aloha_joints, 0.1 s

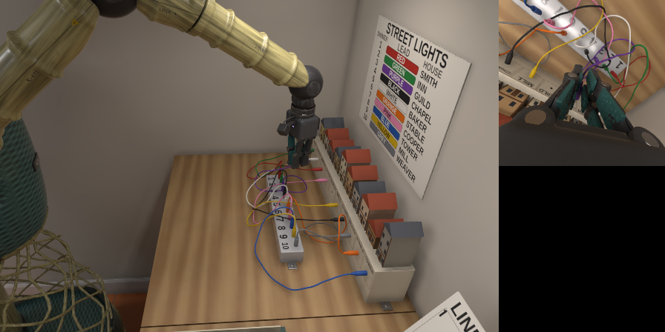R joints 134 -2 3 78 0 -55 -3, 893 -170 169, 2 2 -100, -11 99 2, 10. Torso joints 558. Base. Camera 483 -939 718, 27 79 -55, 95 -32 1
[2.332, -0.032, 0.053, 1.354, 0.001, -0.959, -0.054, 0.09, 0.558, 0.000, 0.000, 0.000]

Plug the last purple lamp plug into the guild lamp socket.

[2.284, -0.039, -0.014, 1.317, 0.059, -0.942, 0.107, 0.00, 0.558, 0.000, 0.000, 0.000]
